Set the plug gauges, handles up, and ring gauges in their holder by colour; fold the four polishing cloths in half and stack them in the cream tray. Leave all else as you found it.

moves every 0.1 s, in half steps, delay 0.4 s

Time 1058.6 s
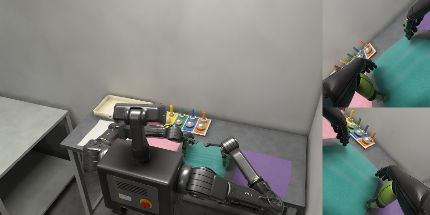C535 R566785538502600509520491598082t515498625i521596626m504596625r487595622l473594607e592763444 L520786556505600508453509412083t515502624i521404625m504404625r487404622l472404606e433751551

Li499500500m500501500l501502501
Lt500502500i498497500m500511499r500506500
Lt500506500i496494500m501536486r500529494l502517504
Lt500508499i495492499m502548462r501551473l505544495
Lt500507499i496494499m502536455r502545454l507555469
Lm502515466r501525458l504536452
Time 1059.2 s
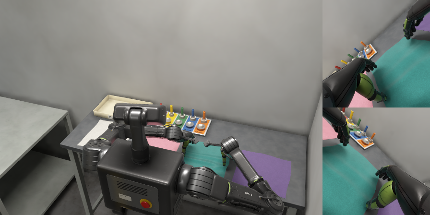C535 R566785539502599510520490597083t515498624i521596625m504596625r487596622l473593608e592763444 L520785556505600509454510412083t515502624i521404625m504405625r487404622l473404606e433751551

Lr501506473l501511464
Lm500501495l499498482
Lr500500495l500498495
hold
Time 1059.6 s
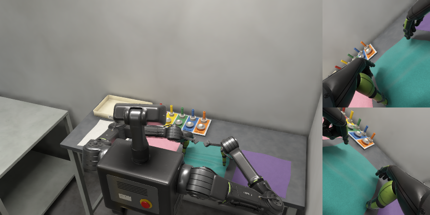C535 R566785538502599510520490597083t515498624i521596625m504596625r487596622l473593608e592763444 L520785556505600509454510412071t515511623i516395624m506455583r489458584l479459589e433751551

Rt500498500i498503500m500489499r500494500l499503499 Ll501500499
Rt500494500i496506500m500463485r500471494l501486503
Rt500492499i495508499m501454465r502450473l505458494
Rt501493498i496506498m502464454r503455454l507445468 Ll500500499
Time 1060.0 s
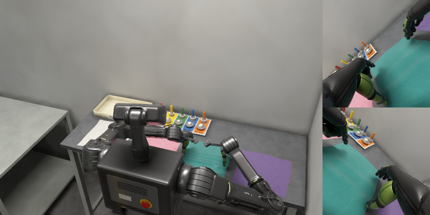C535 R566785538502599510520490597083t515498624i521596625m504596625r487596622l473593608e592763444 L520785556505600509454510412070t515512623i515396624m506457574r490460567l478461561e433751551

Rm502484466r503476458l504464452
Rm501496484r502493476l502490462
Rt500499500m500499495r500499493l500501485
Rr500500494l500501494
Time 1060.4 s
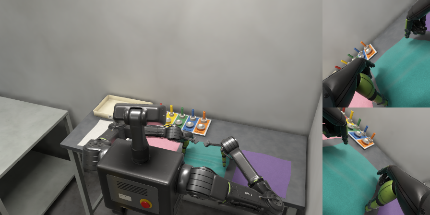C535 R566785538502599510520490597072t514491624i517604625m505552600r487553605l475561607e592763444 L520785556505600509454510412071t515512623i515396624m506457574r490460567l479461560e433751551

Rt500506502i500497501m500500499 Lt500494501i500503501
Rt500517502i500488501 L496498499502500500500t500483501i500512501
R496498499502500500500t500516501i500488500 Lt500484501i500512501
R496500499t500511500i500490500 L498500500502500498500t500487500i500511499
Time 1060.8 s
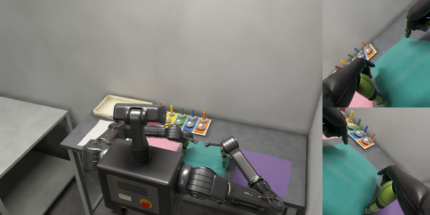C535 R566785538502599510520490597070t515488623i515603625m506544575r490540571l479538562e592763444 L520785556505600509454510412071t515512623i515396624m506457574r490460567l478461560e433751551

R496502497502500498500t500499500i500501500 L498502498i500503499
R496502497504500499500t500508500i500492500m500500499r500500498 L498504498504500499500i500505500
R496502499504500499500t500504500i500497500m500500501r500500499 L498504500505498497500
R498504500504502499500t500502499m500500501 L500506498505498497500
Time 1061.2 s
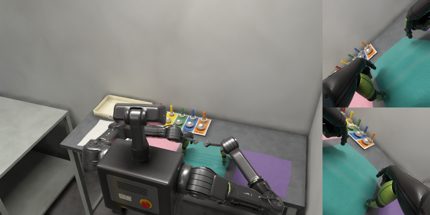C535 R566785539502599511520489597048t515504625i515590626m506544574r490540567l478539559e592763444 L520786556505599509453511412049t515496624i515408626m506457574r490460567l478461560e433751551

R496506499506500499500t500502500i500497500m500499500 L498508498505500497500
R496506499506500499500t500511499i500488499m500500497r500500498l501501498 L498508500505500497500
R496506499504500499500t500502500i500500499m500500499r500500501l501500500 L498506500505500497500
R496506499504500499500t500497500i500504500m500500501r500500501 L498506500504500499500
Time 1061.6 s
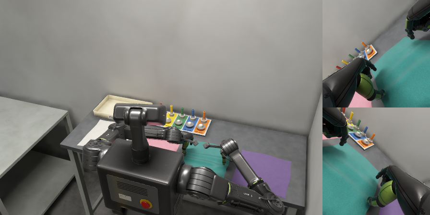C535 R566786539503599514520486597041t515508625i515586626m506544575r490540566l478539559e592764442 L520787556507599513454514412041t515492624i515414625m506457574r490460567l478461560e433752550

R496504499504500499500i500507500 L498506500504500499500
R496502497504500499500l500500501 L498504500504500499500
R496502497 L498502498504500499500
R496502499502500500500 L498502498502500498500
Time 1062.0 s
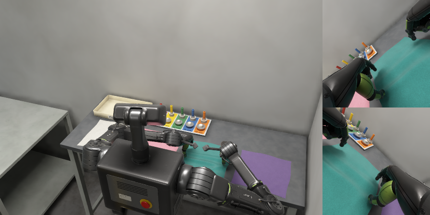C535 R565788539504598517520483596034t515513624i515581625m506543573r490540565l479539559e591764441 L520789556508598516454518413041t515492624i515415625m506457574r490460567l478461560e432753550

R496500499502500500500
R498498500
R498498500
L498498500
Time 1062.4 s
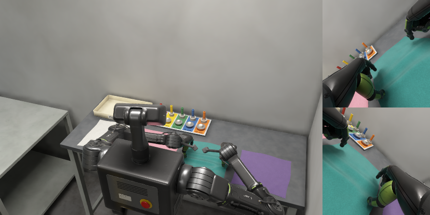C535 R565789539504598519520480596041t515509625i515586625m506543575r490540566l479539560e591765439 L521790556509598519455521413041t515492624i515415625m506457574r490460567l478461560e432754549

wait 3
R498500500 L498500500
L498502500
R498502500 L498502500
L498502500
R498502500 L498502500
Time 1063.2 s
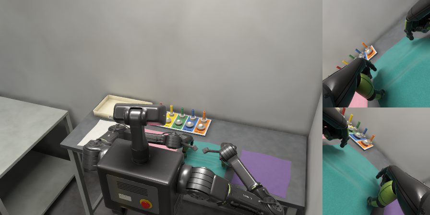C535 R565789539504598520520480596041t515509625i515586625m506543575r490540566l479539560e591765439 L521790556509598518455521413041t515492624i515415625m506457574r490460567l478461560e432754549

R498502500 L498502500
R496502497 L496502497
R497502493 L497502495
R495502493t500499500 L495504493
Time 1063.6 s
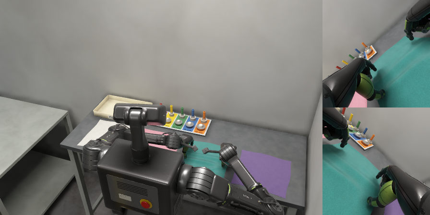C535 R565790539504598520520479596041t515509625i515586625m506543575r490540566l479539560e591765439 L521791557509598518455521413041t515492624i515415625m506457574r490460567l478461560e432755549

R495502493 L495504493
R497502495t500496500 Lt501503501
R498502500 L498502500t501505501
R499502504t500494500 L499502504
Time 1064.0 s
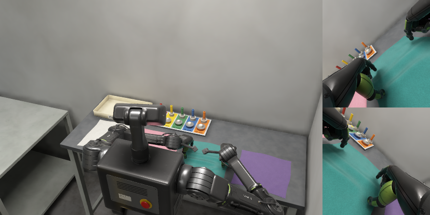C535 R565790539504598520520479596039t515511624i515586625m506543575r490540566l479539560e591765438 L521791556509598518455521413040t515490624i515415625m506457574r490460567l478461560e432755549

R501502508t500494500 L501502506t501506500
R501502508t500494500 L501502508t501505500
R503502509 L502502511502500498500t500504500
R503500509 L502502511
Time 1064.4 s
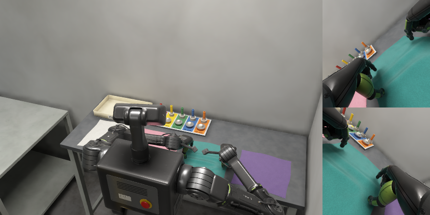C535 R565790539504598520520479596038t515511624i515586625m506543575r490540566l479539560e591765438 L521791556509598518455521413039t515489625i515415625m506457574r490460567l478461560e432755549

R502500511 L502502511
R504500513t499502500 L502500512t500497500
R504500513t499505500 L502500512t500495500
R502500511t499506500 L502500512t500493500
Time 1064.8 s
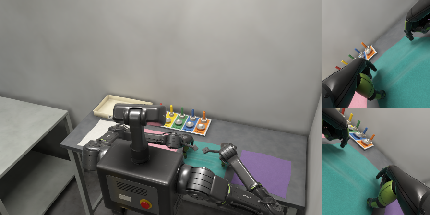C535 R565790540504598520520480596044t515505624i515586625m506543575r490540566l479539560e591766440 L521791557509598518454521413045t515495625i515415625m506457574r490460567l478461560e432755549

R502500511t499507500 L502498511t500493500
R502498511t500507500 L500498510t500493500
R500498510t500507500 L501498508
R499498508t500505500 L501498508t499500500
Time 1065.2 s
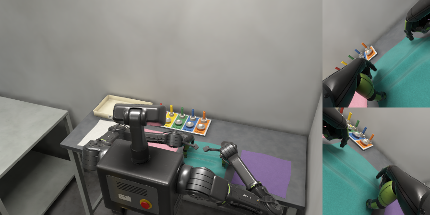C535 R567790543504598520520480596046t515503624i515586625m506543575r490540566l479539560e590766442 L522791560509598518455521413047t515497624i515415625m506457574r490460567l478461560e432754549

R499498504 L501500506t500501500
R500498502
hold
hold
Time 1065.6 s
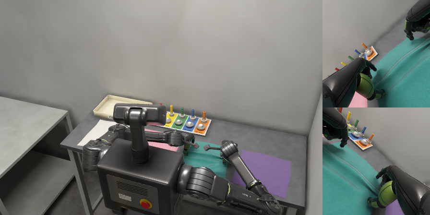C535 R567790545504598520520480596040t515509624i515586625m506543575r490540566l479539560e590766444 L523791562510598519455521413040t515490624i515415625m506457574r490460567l478461560e432754549

R498498500498500500500t500505500i500496500 L496502499498500502500t500497500i499503500
R498498500496500499500i500494500 L496502497496500501500t500495500i499505500
R496500497496500501500 L496502497495500503500t500495500i500505500
R496500497496500501500t500503500i500495500 L496502497495500503500t500495500i500505500
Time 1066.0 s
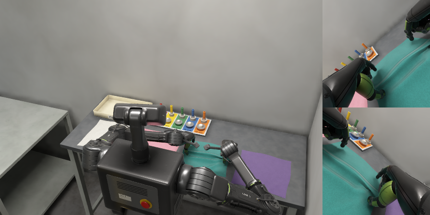C535 R568790546504598520520480596039t515510624i515586625m506543575r490540566l479539560e590766444 L523791563510598519455521414042t515492624i515415625m506457574r490460567l478461560e432754549

R496500497494500501500t500503500i500495500 L496502497496500501500i500505500
R496500497494500501500t500503500i500495500 L497502495494500501500t500496500i500505500
R496500497494500501500t500503500i500495500 L497502495493500503500t500501500i500505500
R497500495494500501500t500503500i500495500 L499502496495500503500i500506500
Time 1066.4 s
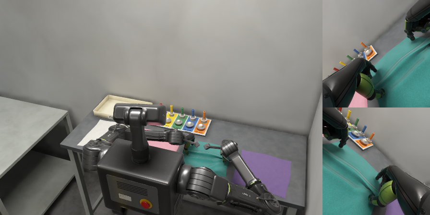C535 R567791545503598517520482596031t515515624i515580625m506543575r490540566l479539560e590766445 L523792562508598516454517413036t515489624i515420625m506457574r490460567l478461560e433754549

R497500495496500501500t500503500i500495500 L497502495495500503500i500506500
R497498495496500501500t500503500i500496500 L497502495495500503500i500506500
R496498497494500501500t501503500i500495500 L497502495496500501500i500506500
R496500497494500501500t500503500 L497502495496500501500i500506500
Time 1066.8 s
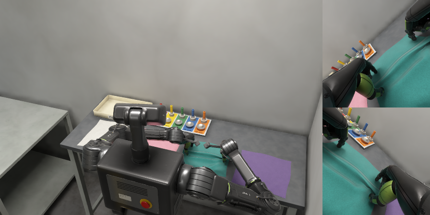C535 R567791545503599512520488597024t515519624i515573625m506543574r490540566l479539560e590766447 L523792562506599511454512412029t515485624i515426626m506457574r490460567l478461560e433754549

Rt500500501i499495500 L495502495i500506500
R497498495t500498500i500495500 L495500493498500502500i500506500
R497498495i500495500 L495500493i500506500
R497498495i500495500 L495500493i501506500
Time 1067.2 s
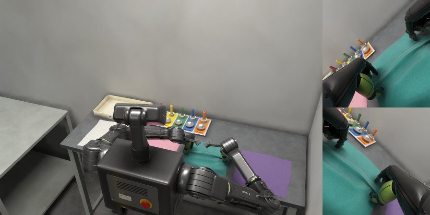C535 R567792544501600508520492598018t515522624i515568625m506543574r490540566l479539560e590765448 L523793561504600507454508412025t515485624i515434626m506457574r490460567l478461560e434754549

R497498495i500495500 L495500493i501507500
R497498495i500495500 L495500493i501506500
R497498495i501494500 L495502493i501507499
R497498495i501494500 Li501507499
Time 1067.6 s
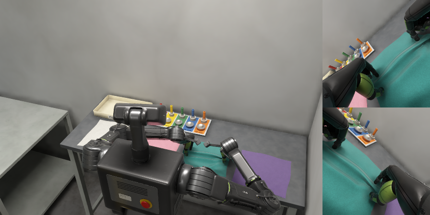C535 R567792543501600507520492598016t515522624i515562626m506543574r490540566l479539560e590765448 L522793560503600506454507412022t515485624i516441626m506457574r490460567l478461560e434754549

R497498495i501494500 L497502493i501506499
R497498495i501494499 L495502493
Ri501494499 Lt501491500i501505498m500500499r500499499
Rt500503500 Lt501484498i501510496m500500497r500500497l501500497
